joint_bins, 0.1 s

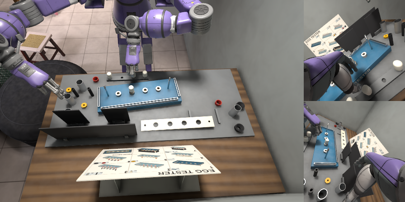R joints 114 55 -67 67 106 -81 -46, 593 -317 233, 0 0 -100, 53 85 0, 96, tips 15 -12 123, 23 106 124, 6 106 125, -10 40 66. L joints 120 26 -102 132 48 -89 104, 412 -4 115, 1 0 -100, -99 11 -1, 36, tips 15 -21 124, 24 -72 125, 6 -73 125, -10 -40 66. Torso joints 410. Base. Camera 989 58 797, -49 4 -87, 6 100 1

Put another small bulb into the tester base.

128 128 128 128 128 128 128 255 128 128 128 128 128 128 128 128 128 128 128 128 126 119 129 124 136 112 153 96 128 128 128 128 128 128 128 128 128 128 128 128 128 128 128 128
